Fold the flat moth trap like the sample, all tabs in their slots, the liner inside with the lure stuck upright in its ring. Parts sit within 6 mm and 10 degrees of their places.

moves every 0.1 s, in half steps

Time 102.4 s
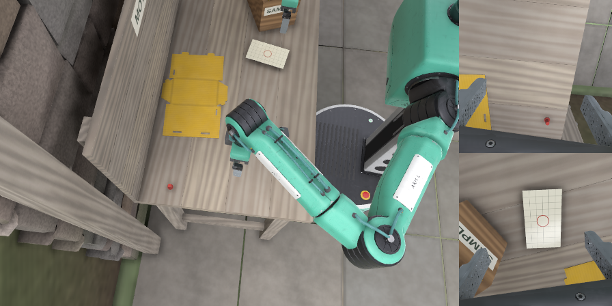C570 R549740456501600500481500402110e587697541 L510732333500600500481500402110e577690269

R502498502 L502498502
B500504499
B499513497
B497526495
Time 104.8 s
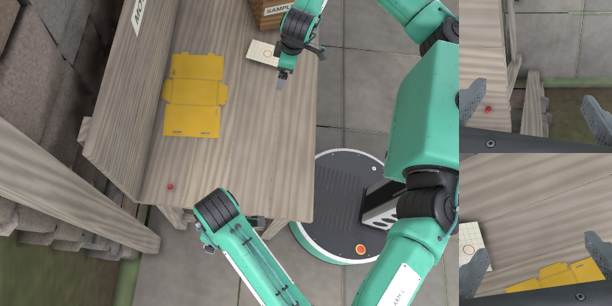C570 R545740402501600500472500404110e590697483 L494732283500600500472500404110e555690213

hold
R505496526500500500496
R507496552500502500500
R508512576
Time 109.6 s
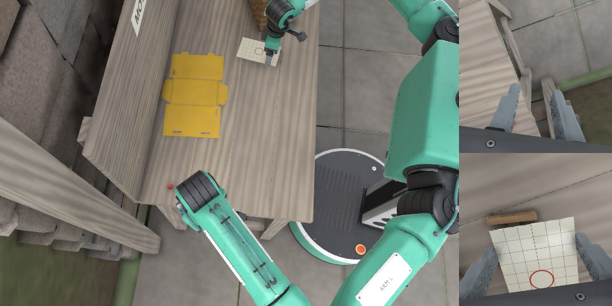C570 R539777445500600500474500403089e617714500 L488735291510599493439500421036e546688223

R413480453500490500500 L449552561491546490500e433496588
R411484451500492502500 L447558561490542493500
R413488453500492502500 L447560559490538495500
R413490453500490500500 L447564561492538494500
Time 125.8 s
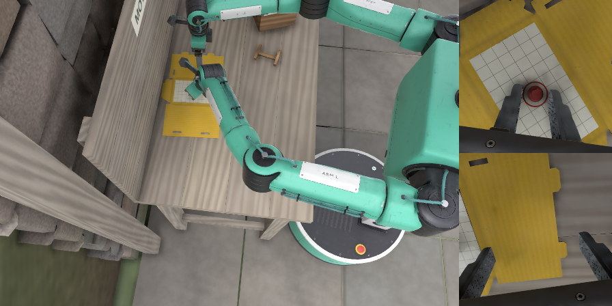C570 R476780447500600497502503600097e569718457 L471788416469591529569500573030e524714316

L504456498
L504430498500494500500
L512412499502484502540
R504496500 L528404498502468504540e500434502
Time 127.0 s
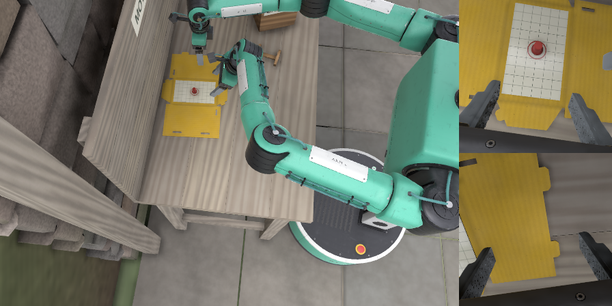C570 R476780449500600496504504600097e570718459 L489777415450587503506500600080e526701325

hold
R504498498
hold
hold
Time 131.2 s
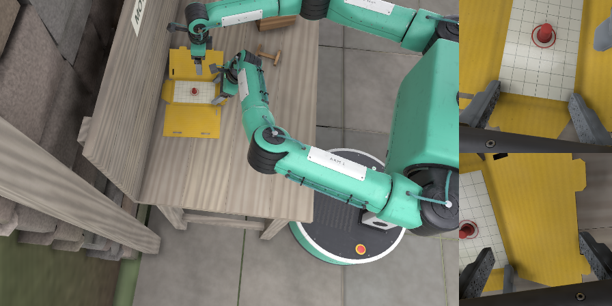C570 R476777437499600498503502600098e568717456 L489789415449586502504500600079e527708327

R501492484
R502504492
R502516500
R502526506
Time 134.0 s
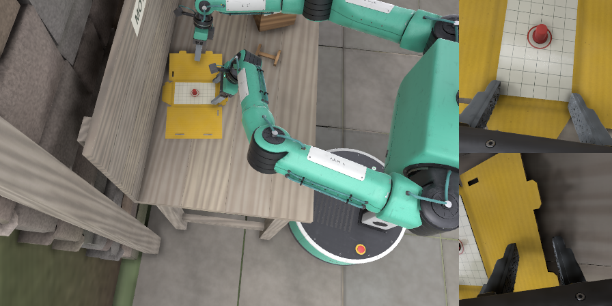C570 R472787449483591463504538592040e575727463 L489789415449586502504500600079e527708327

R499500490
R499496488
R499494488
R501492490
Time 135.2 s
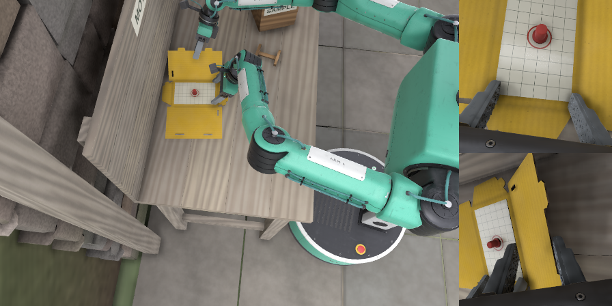C570 R472774442465583457503546589040e583728473 L489789415449586502504500600079e527708327

R501484478494514526500
R499488476493514524479
R501488476495510518500
R501488478497504510500
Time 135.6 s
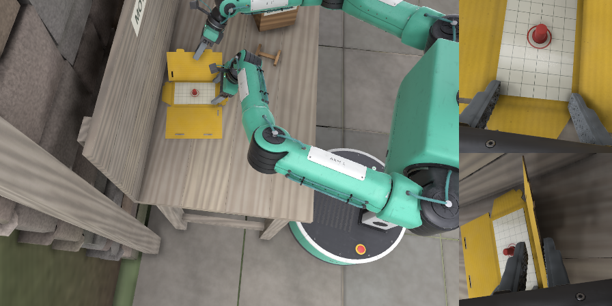C570 R472771438449575458503550586019e591732479 L489789415449586502504500600079e527708327

R499494484
R500500494500502500481
R500502502
R500504508
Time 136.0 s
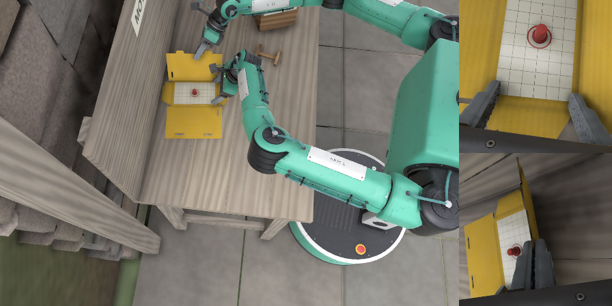C570 R472771437448574457502551586001e592733480 L489789415449586502504500600079e527708327

hold
R500504506
R500502504
hold
L502510498
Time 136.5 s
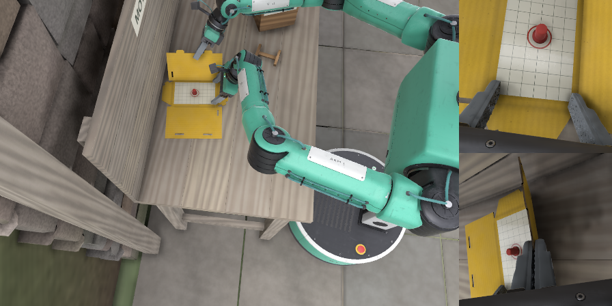C570 R472772437448573456501552586001e592733480 L489789415449586502504500600079e527708327

L502496498
L502478496
L502456494500498498500
R502502498506502496500 L501442486500494500500
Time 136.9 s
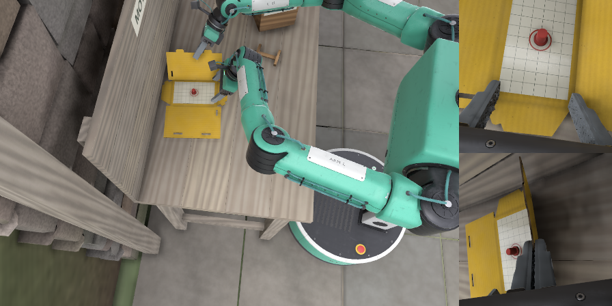C570 R471772438448573456502552585001e593733480 L489783414450587502503500600080e527706326

R502500494514502497500 L503450454500482500500e491464475
R501500490520502497500 L505462422500470498500
R501500486522502495500 L509468405500462498500
R501500486522502495500 L508470403500460498500
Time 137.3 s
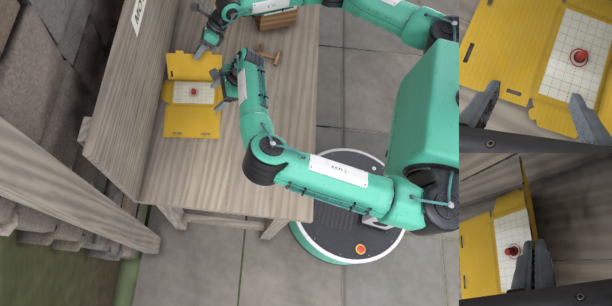C570 R471770436448578465502542591001e591731480 L490775399451587491481500598080e524698317

R501500486522500495500 L507472405500460498500
R501500486522500495500 L507472407500462498500e489480447
R501502484522500495500 L507474407500462498500e491480448
R501502484522502495500 L507476407500460498500e493484446
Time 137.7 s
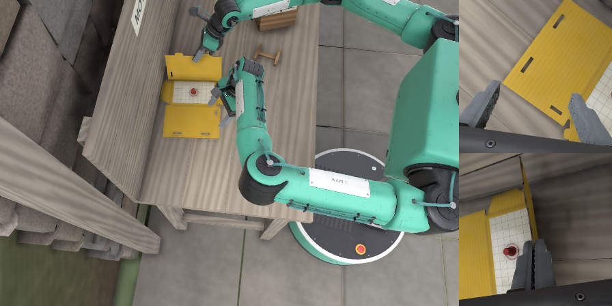C570 R471769433448582476502529596001e588726479 L491769379457588478454500589080e521693304

R503502484522502495500 L507478411500460498500e495490448
R501502486522500495500 L505478416500462498460e497490446
R501504486520500495500 L505478416500462498460e499488444
R501504486520500495500 L505480418500462498460
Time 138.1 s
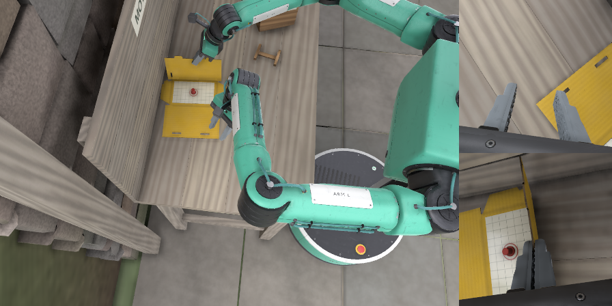C570 R471769430448584487503516599001e585723477 L492765361466588468431500573032e520690291

R501504486522502495500 L503482420500462500460
R503504484520500495500 L504484424500462500475
R507504482514498495500 L504484426502462498500
R511502479508496496500 L504484428502462498500
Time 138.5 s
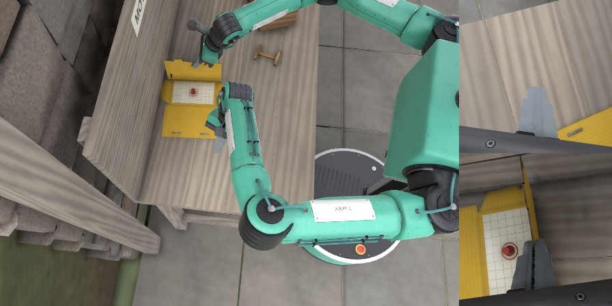C570 R471769427448585497502505600001e582721474 L493762345477589460414500551000e521689279

R514500473504494496500 L504486430500462500500e505498456
R516500469502492496500 L504488432500462500500e507494455
R518500469502492496500 L504488434500462500500
R518500469500492496500 L504488436502460498500
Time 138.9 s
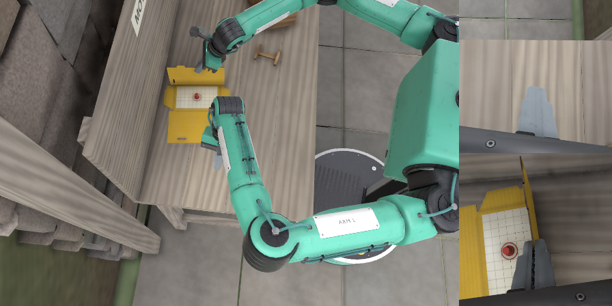C570 R474768421449586496498503600001e582721474 L493759331489589456403500524000e523688268

R518500467500490498500 L503490440502462498500
R518500467500490498500 L501492442500462500500
R518500469500492498500 L501494446500462500500
R520500467500492498500 L501494450500462500500
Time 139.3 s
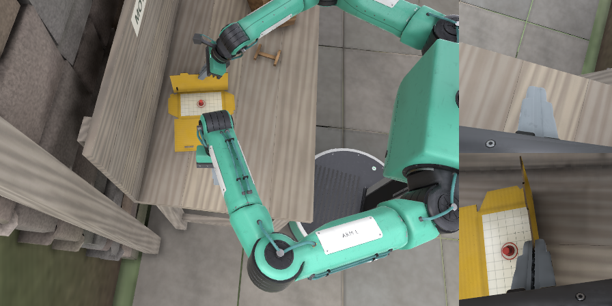C570 R478768414449586493492504600001e582721474 L493758319502590456400500496000e525689258

R520500465500490498500 L501496452502462500500e510502469
R520500465500490498500 L501496456502462500500
R520500465500490498500 L500496458500462502500
R520500463500490498500 L500498462500462502500
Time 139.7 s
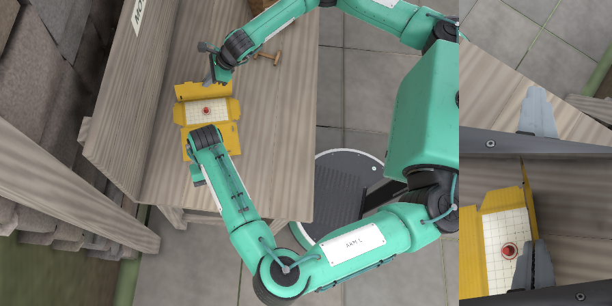C570 R482768407450586489485504599001e582722473 L493757309514590459405500468000e528690251

R520500463500488498500 L500500466502462500500
R520500463500488498500 L498500468502462500500
R522500463500490498500 L498502472500464500500
R522500463500490498500 L499504476500464502500e505504488
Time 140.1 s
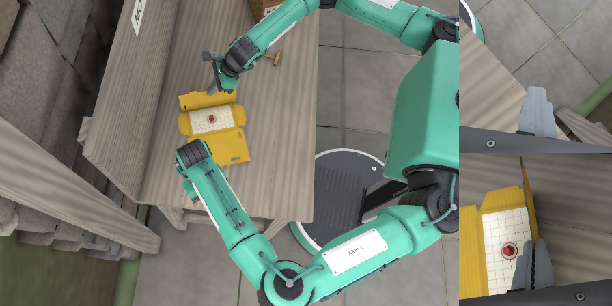C570 R486768399451586485477504597001e581722472 L492758303524590465418500443000e530692245

R520500463500490498500 L499506480500462502500e505504488
R522500463500488498500 L497504482500462502500e503510490
R522500463502488498500 L495506486502462500500e502508494
R522500463500490498500 L495508490502462500500e502512494
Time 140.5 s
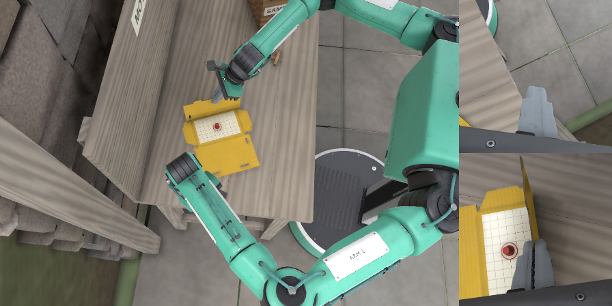C570 R490768391452586482470503595001e580723471 L491760299533591474437500422000e531693242

R522500461500490498500 L496508496500462502500e502508496
R522500461500490498500 L496510500500462502500
R520500463500490498500 L494510504500462502500
R520500465500490498500 L494512506500462502500
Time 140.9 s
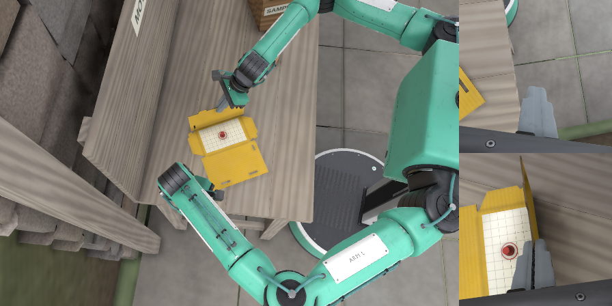C570 R494768383453586478463503593001e578723468 L489762299538591484462500408000e532695241

R522500465500488498500 L495512510500464502500
R522498465500488498500 L495514514500464502500
R522496465500490500500 L493514520500462502500
R522494469498492502500 L493514522502464502500
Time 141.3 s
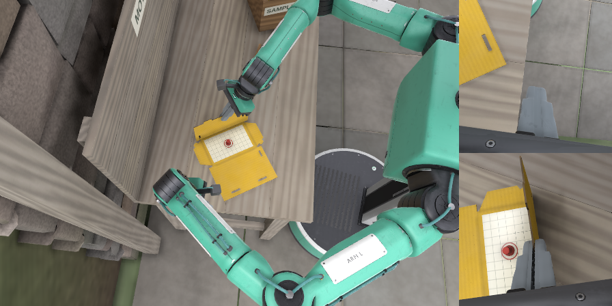C570 R498768375455585475456503590001e577724466 L487766302540592495488500401000e532698241

R515494481498494502500 L497508514502478502500
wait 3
R502498502
hold
R504498504 L504498504
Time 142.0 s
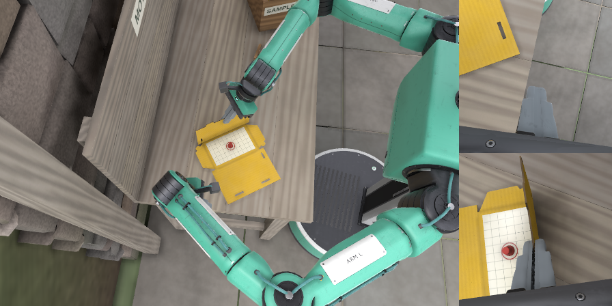C570 R499768373455585473455504589001e576724466 L487767303540592498495501400000e532699240

hold
L504498504
hold
hold
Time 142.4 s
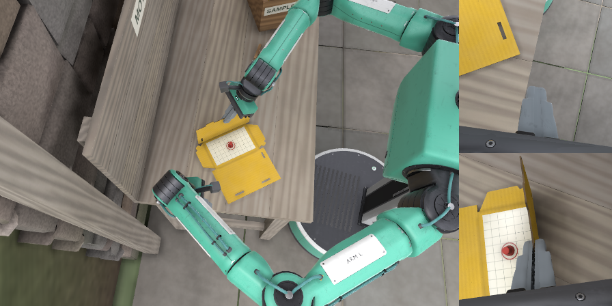C570 R499768374455585473455504589001e577724466 L487767304540592498495501400000e532699240

R511496489500496502500 L499506514498484500500e493498514
R519492475498492504500e498496498 L494514528498468502500
R522492471496492506500 L492518539500462502500
R522492471496492506500 L492520543500462502500
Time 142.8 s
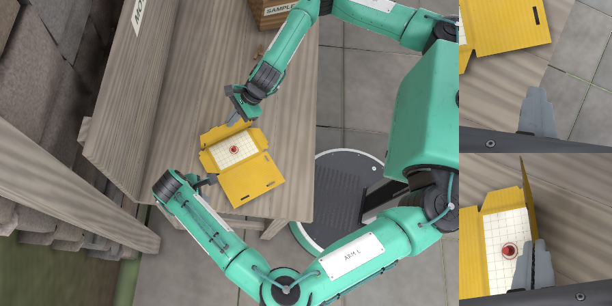C570 R503767369454583470450504587001e576724466 L485770310538592506517500401000e530699242

R522494473498492506500 L493522547500462502500
R521492475498492506500 L491522553500462502500
R521494475498492504500 L491522557500462502500
R519496477496494502500 L491524559500464502500
